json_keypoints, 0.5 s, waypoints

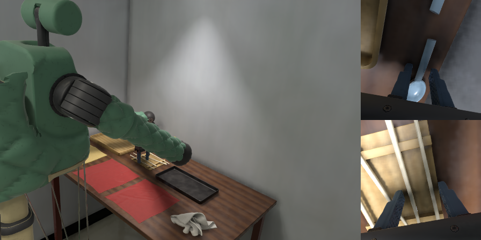R 729 176 24, 0 0 -100, -100 0 0, 57. L 963 330 22, 31 0 -95, 95 10 31, 29. Base. Camera -443 -1088 957, 71 60 -35, 67 -74 9
{"right": {"points": [729.1, 175.6, 143.8, 767.8, 175.9, 23.8, 690.5, 175.7, 23.8]}, "left": {"points": [926.7, 330.1, 136.0, 986.7, 332.5, 29.2, 940.3, 327.5, 14.3]}, "base": [0.0, 0.0, 0.000]}

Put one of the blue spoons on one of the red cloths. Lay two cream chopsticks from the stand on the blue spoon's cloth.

{"right": {"points": [729.0, 176.3, 142.1, 765.7, 176.6, 22.1, 692.4, 176.4, 22.1]}, "left": {"points": [927.3, 330.7, 133.7, 985.4, 333.0, 26.4, 942.8, 328.4, 12.6]}, "base": [0.1, 0.0, 0.000]}
